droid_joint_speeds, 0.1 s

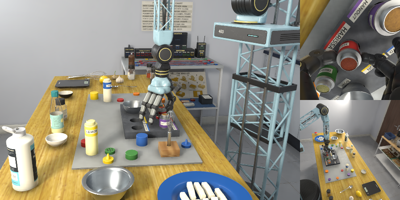R joints 0 56 0 124 15 1 -31, 542 1 965, -1 0 -100, 96 29 -1, 43, tips 0 -36 158, 30 95 176, 0 30 160, -30 94 176. Torso joints 820. Base. Camera 1219 1116 1455, -46 -83 -31, -88 48 2

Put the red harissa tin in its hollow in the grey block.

[-0.03, -0.15, -0.02, 0.07, 0.00, 0.08, 0.02, 0.70, 0.000, -0.030, 0.021, 0.000, 0.012, -0.006, 0.000, 0.028, 0.008, 0.000, 0.011, -0.005, 0.002, 0.000, 0.000, 0.00]
